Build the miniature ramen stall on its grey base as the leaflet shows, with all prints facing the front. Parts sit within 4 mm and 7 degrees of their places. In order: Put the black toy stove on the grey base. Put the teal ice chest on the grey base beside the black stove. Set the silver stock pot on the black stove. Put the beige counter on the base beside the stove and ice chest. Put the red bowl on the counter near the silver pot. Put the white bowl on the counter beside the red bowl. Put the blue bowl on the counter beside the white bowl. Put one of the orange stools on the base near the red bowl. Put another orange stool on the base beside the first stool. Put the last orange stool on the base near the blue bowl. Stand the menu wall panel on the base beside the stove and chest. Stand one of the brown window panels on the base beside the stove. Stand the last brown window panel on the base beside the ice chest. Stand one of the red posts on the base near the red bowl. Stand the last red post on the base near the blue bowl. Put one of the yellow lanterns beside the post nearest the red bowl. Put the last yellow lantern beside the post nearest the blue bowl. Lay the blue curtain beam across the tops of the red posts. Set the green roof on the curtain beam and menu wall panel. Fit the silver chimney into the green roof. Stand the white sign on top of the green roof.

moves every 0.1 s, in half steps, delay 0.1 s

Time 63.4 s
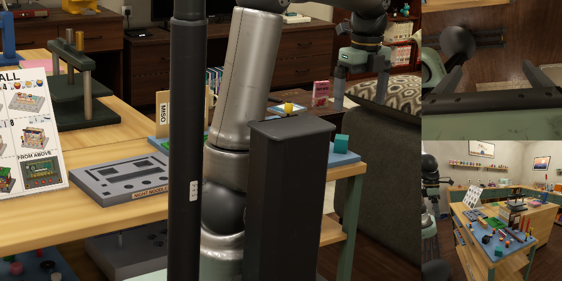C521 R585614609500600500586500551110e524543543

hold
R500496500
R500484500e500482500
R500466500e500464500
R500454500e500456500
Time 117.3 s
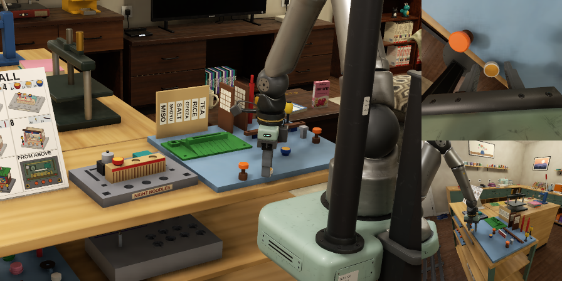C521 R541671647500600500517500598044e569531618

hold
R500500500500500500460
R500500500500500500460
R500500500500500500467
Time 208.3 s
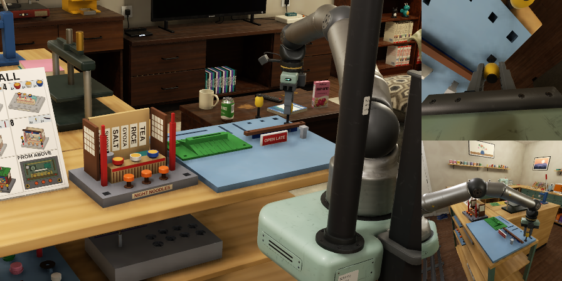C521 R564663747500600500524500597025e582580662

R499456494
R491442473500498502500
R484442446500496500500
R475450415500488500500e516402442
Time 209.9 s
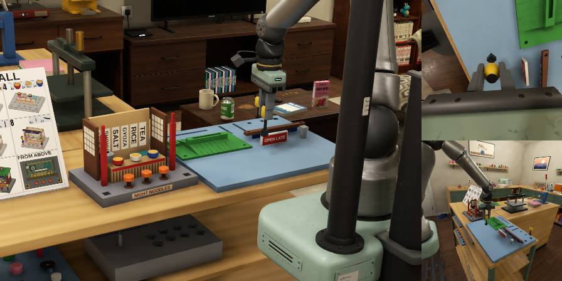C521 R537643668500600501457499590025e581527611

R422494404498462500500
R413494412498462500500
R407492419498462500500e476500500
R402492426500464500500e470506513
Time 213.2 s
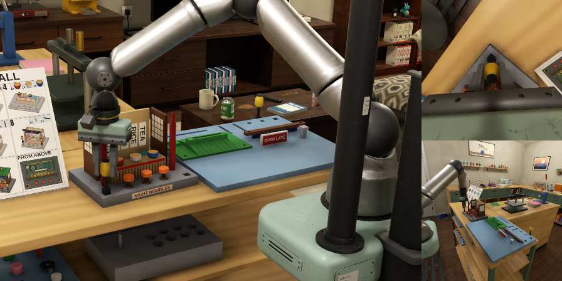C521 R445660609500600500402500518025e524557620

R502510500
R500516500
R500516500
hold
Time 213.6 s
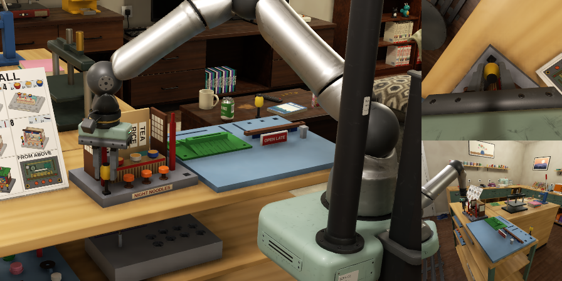C521 R445662609500600500402500518025e523558620

hold
R500504500500500498513
hold
hold
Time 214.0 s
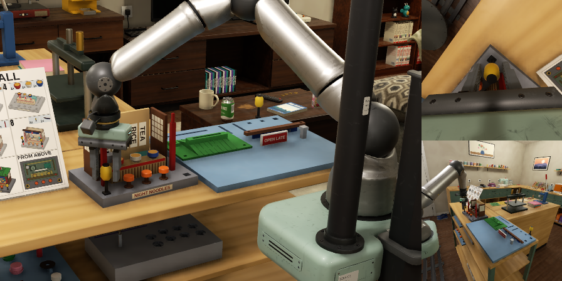C521 R445662609500600500402500518038e523558620

R500500500
hold
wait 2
R500480500
R500460500
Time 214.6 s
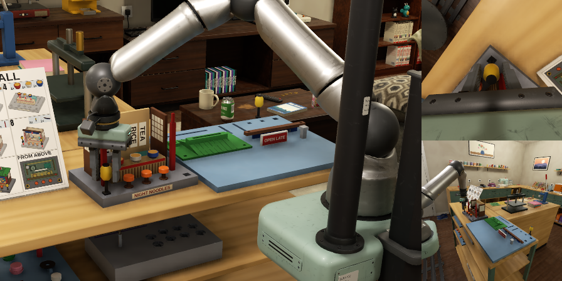C521 R445661609500600500402500518038e523557620

R500448500e520480500
R500444502
R503426504
R505406507
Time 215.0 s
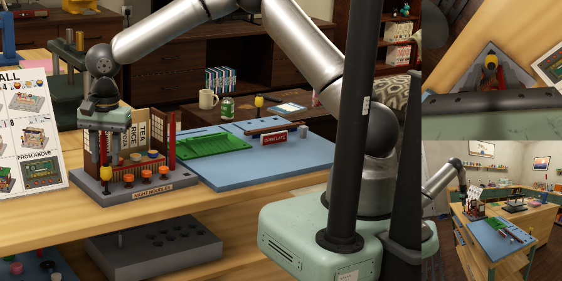C521 R446647609500600500402500518038e528552619

R514394522
R523392539500500500500
R537406559502502500500
R548424577504502499500
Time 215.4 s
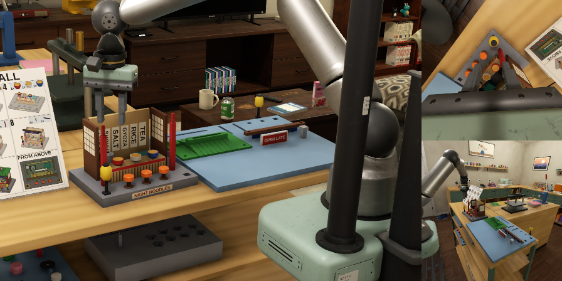C521 R449627615500600500402500518038e535545618

R559452593504502499500
R564476600506502497500
R565498604506504497500
R565512606508504499504e545496525
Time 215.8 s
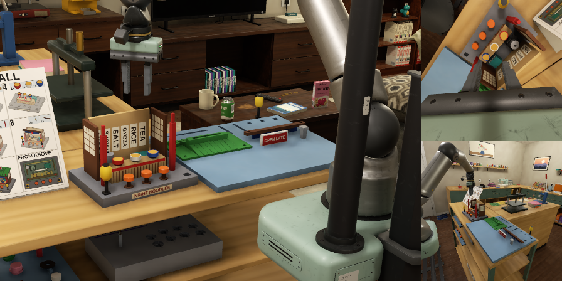C521 R464618639501600505402500520038e550538620

R568518608508504499500
R565520606508504497500
R565520604508504497500
R565520606510504498500
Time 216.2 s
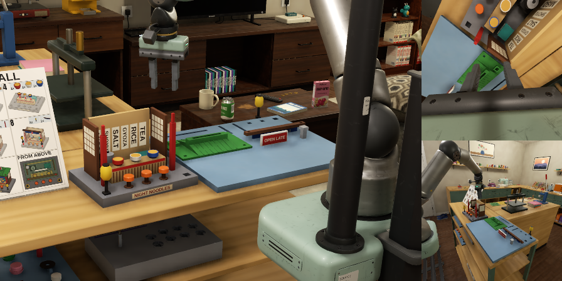C521 R479622662503599510403500523042e559539625

R567520606510504498500
R565522604510504496500
R565522604508504497500
R565520604508504499500
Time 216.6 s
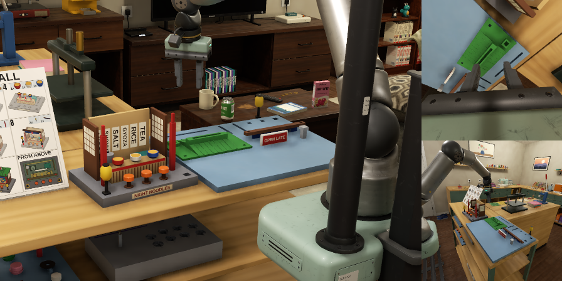C521 R494627685505599516403501526042e564541631

R567520606510506498500
R567518606510504498500
R565520604510504496500
R567520604510504496500e519534541
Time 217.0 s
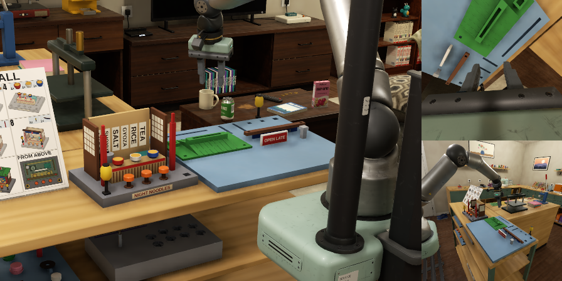C521 R508631709507597522404501529042e568546638

R565520604508504499500
R567520606508504499500
R565522604508504497500
R565524604508504497500
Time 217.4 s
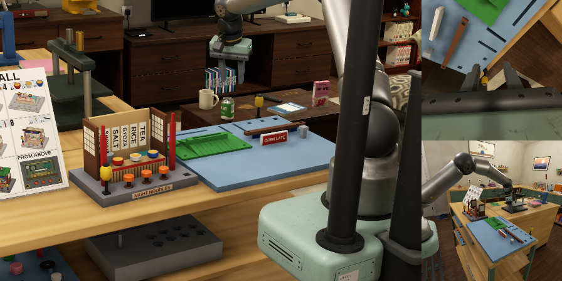C521 R521635729510596527405501532042e572553646

R567530604508504499500
R562536599508502499500
R554544590
R546550575504500499500
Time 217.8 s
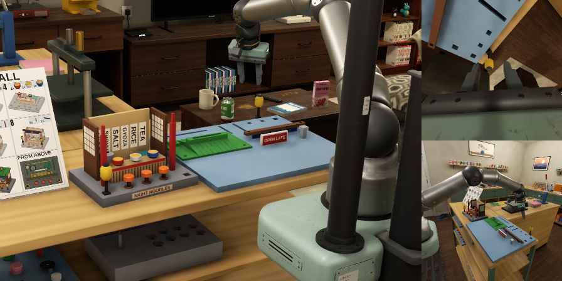C521 R537644754512594531406501534042e573571658

R531550549
R514542524
R501524508
R498508502
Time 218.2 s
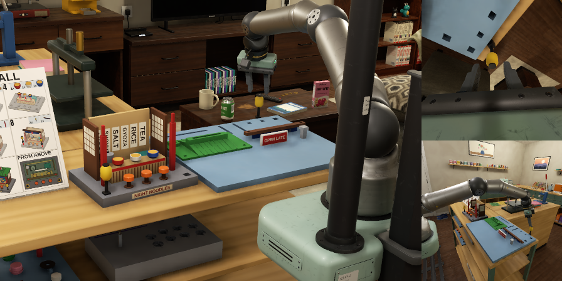C521 R542652761512594532406500534042e573580662

hold
hold
R501520506500504500500
R504540513500506500500
R505550517500504500500
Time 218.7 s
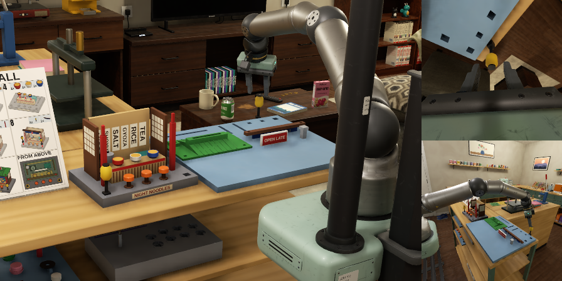C521 R542656762512594532407500536042e572584663

R507544515
R506530509
R503514506
R500504502
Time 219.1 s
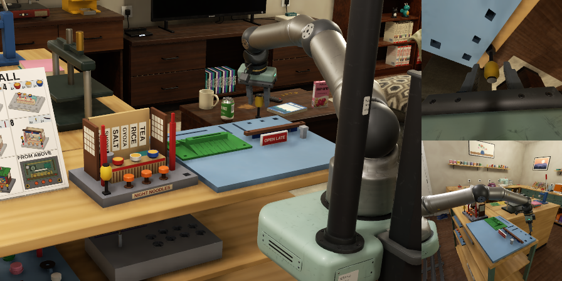C521 R543664764513594531407500537042e571590665

hold
hold
R500500500500500500460
R500500500500500500460
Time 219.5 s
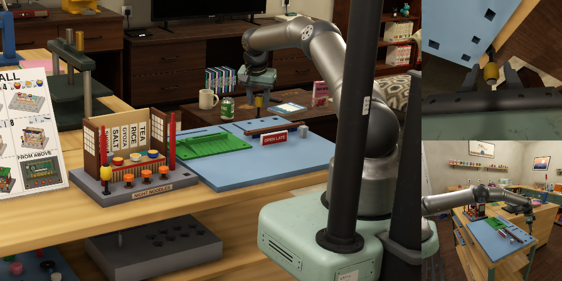C521 R543664765513594532407500537042e570590665

R500500500500500500460
R500500500500500500490
R500500500500500500490
R500500500500500500490
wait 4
R500480500
R499458496
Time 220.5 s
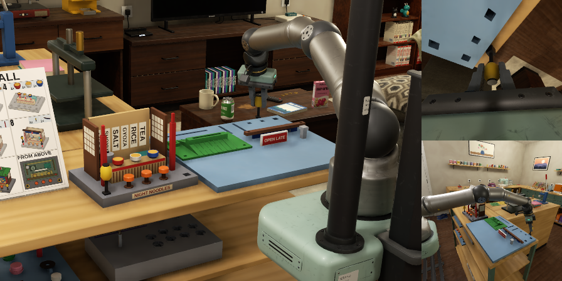C521 R543664765513594532407500537024e570590665

R496444478
R490442455500498500500e526424475
R482444422500496500500e536398459
R478456396498492500500
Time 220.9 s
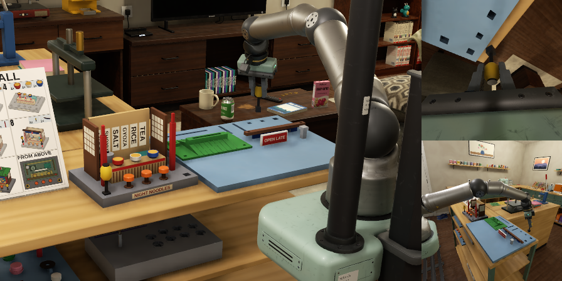C521 R542653760513594532407500536024e573579661

R475470382498490500500
R475482381498488500500
R471488379498486500500
R469490380498486500500
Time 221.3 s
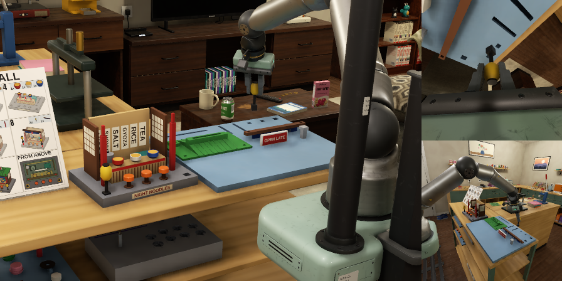C521 R536645732510594533404500528024e579551644

R467490380498486500500
R463490381498486500500
R455490384498484500500
R449490385498484498500
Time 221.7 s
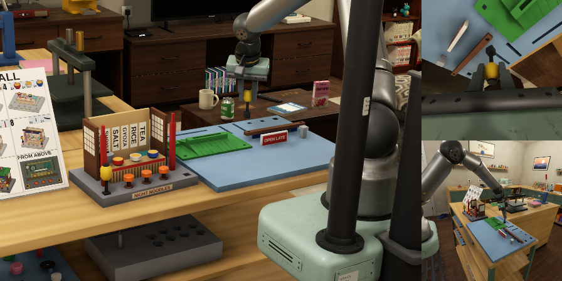C521 R529643709506594534402500519024e579541633

R448492387498486498500
R444492388500484500500
R441490393500484500500e484474454
R437490393498486500500
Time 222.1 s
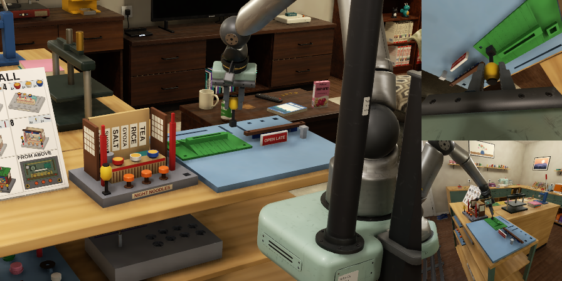C521 R516641681502594535400500505024e574531618

R433494396498488500500
R431498396500488500500
R431510396500488500500
R434524402498490500500
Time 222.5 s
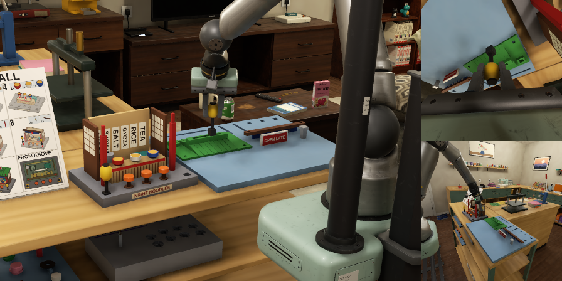C521 R502640658499594535400500496024e567529611

R445544418498492500500
R461560440
R478560465
R491548485
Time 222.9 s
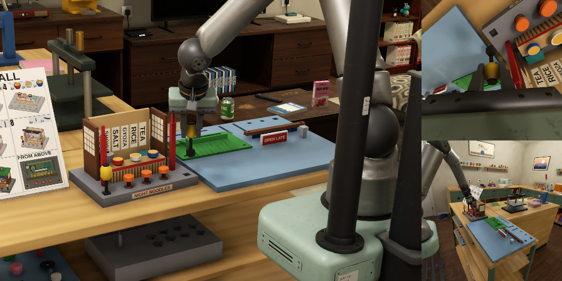C521 R491651642497594534400500491024e556533614

R499526496
R500508500
hold
hold
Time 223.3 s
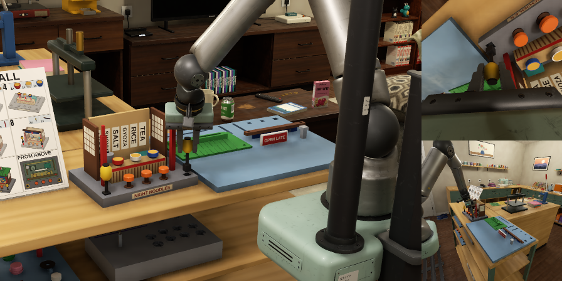C521 R491655641497594534400500491024e554534616

R500506502500502500500
R500512502
R498512500500502500500
R498510500
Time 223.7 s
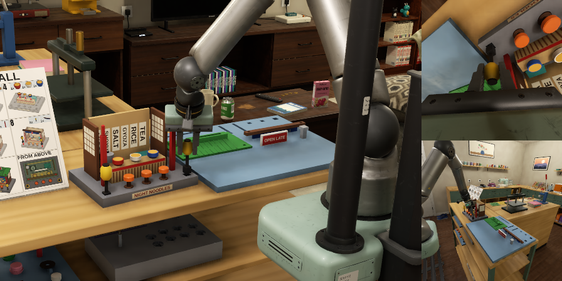C521 R490657641498594534400500493024e553535617

R498508500
R500506500
R500508500
R500510498
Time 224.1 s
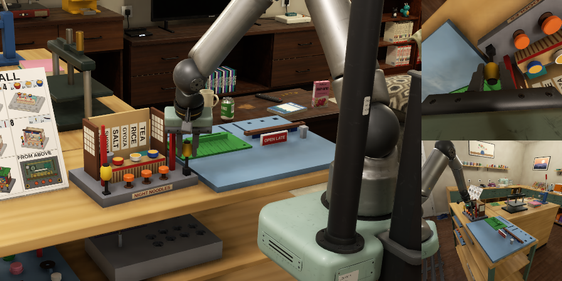C521 R490658641498594534400500493024e552536617

R502512498
R502514500
R502522500e495512517
R500530500
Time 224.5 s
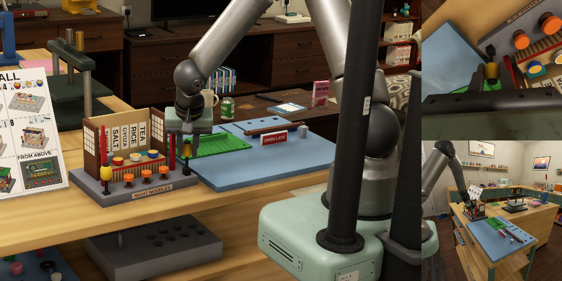C521 R490658641497594535400500493024e552536617

hold
hold
R500518502
R500506502
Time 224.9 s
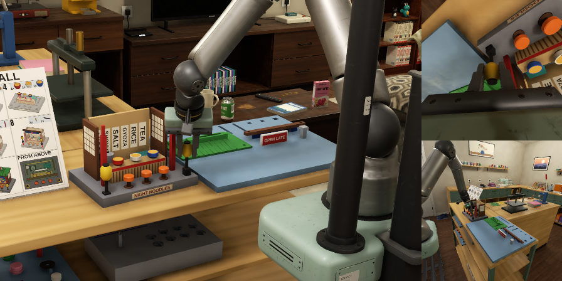C521 R490658641497593536400500493024e552536617

R500494500
R500484500
R500484500
hold
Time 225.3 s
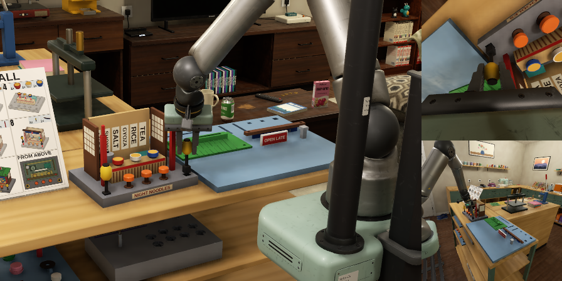C521 R490656641498594534400500493024e554535617

hold
hold
R500504500
R500510500
R502512500
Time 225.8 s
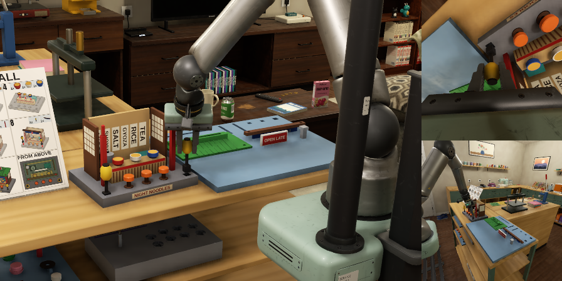C521 R490656641498594534400500493024e554535617

R502510500
R498508500
R498506500
hold
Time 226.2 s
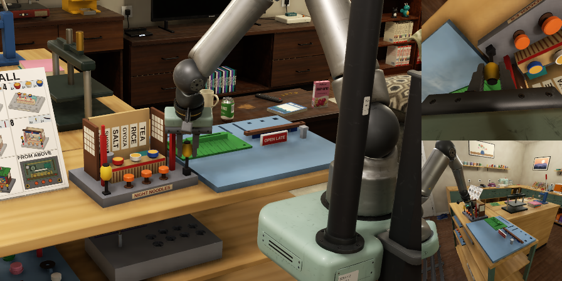C521 R490658641498594534400500493024e552536618

R500504498
R502504500
hold
R500504502
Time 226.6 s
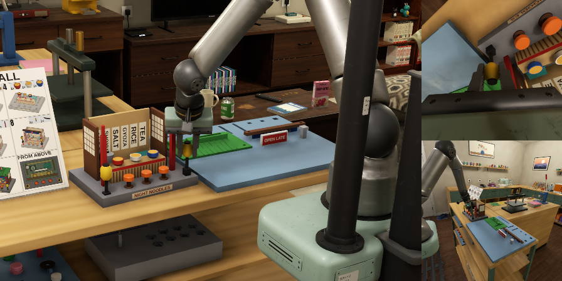C521 R491658641497594534400500493024e553536617

hold
R498504502
R498506500
R498516500
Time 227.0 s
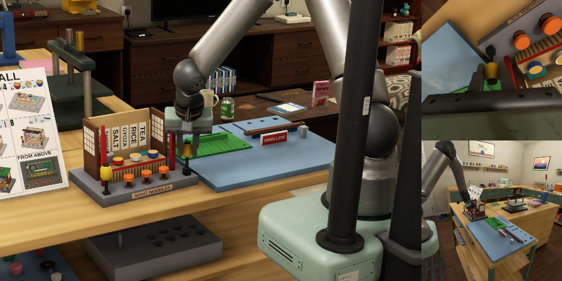C521 R490658641498594534400500493024e552536618

R500526500
R500528500
hold
R500504500
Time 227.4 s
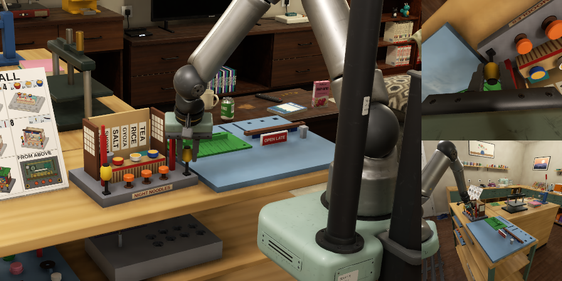C521 R490662641498594534400500493024e551537619

hold
R500504500500500500514
hold
hold
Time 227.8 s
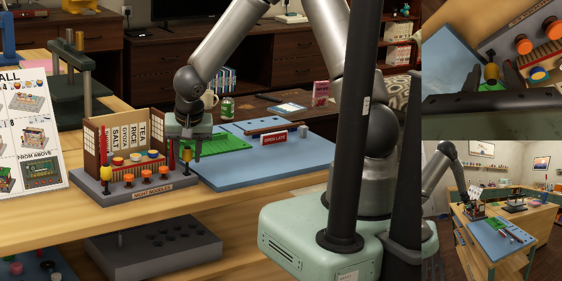C521 R490662641498594534400500493038e550538619

hold
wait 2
R500478500
R500458500
R500448500
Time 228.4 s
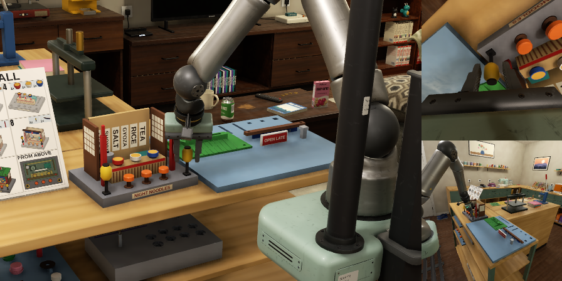C521 R490659641498594534400500493038e553535617

R502448502
R518446509498502500500
R538448518498506500500
R559462547496516499500
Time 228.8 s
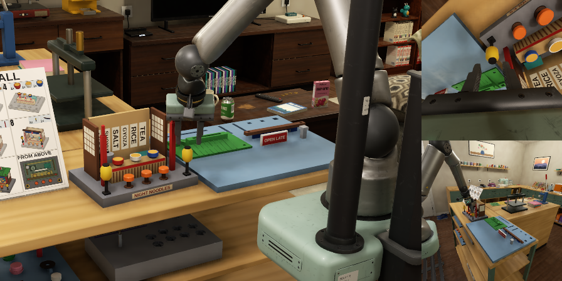C521 R493647642498594534400500494038e562529610

R572480575492526499500
R579496594488532500500
R578506598488536502493e538514542
R576512598488538502500e535520551
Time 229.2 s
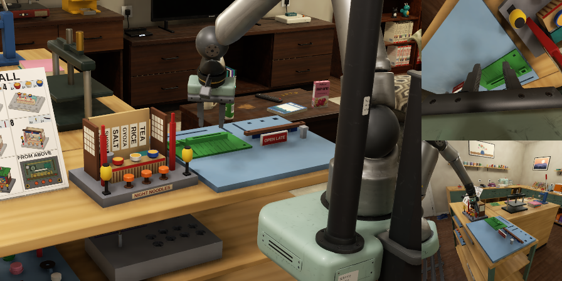C521 R509643659504596527401500514038e571530614

R574514599488540502500e532524553
R572516597489542504500
R572516597489544504500
R572516599489544506500
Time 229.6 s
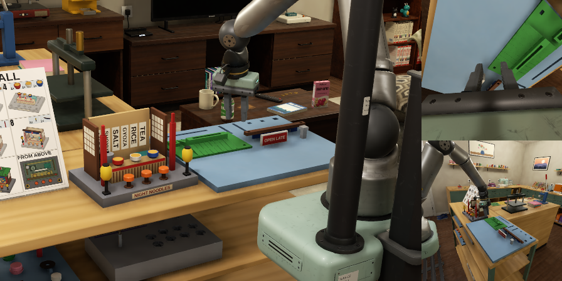C521 R525647681508598516410500544031e578536627

R570516599489542508500
R570518599489542508500
R570520599491540508500
R570526597493536509500
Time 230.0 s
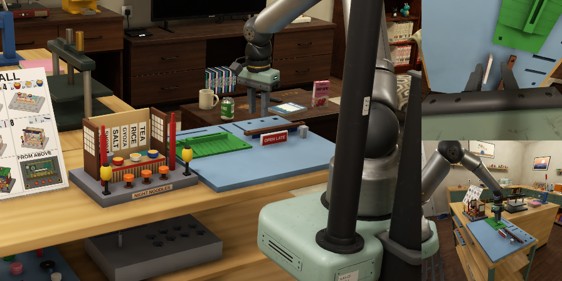C521 R539650700506600506427501568031e583543636

R567532596495532509500
R562540589497526505500
R550548575499518504500
R533548549500508502500
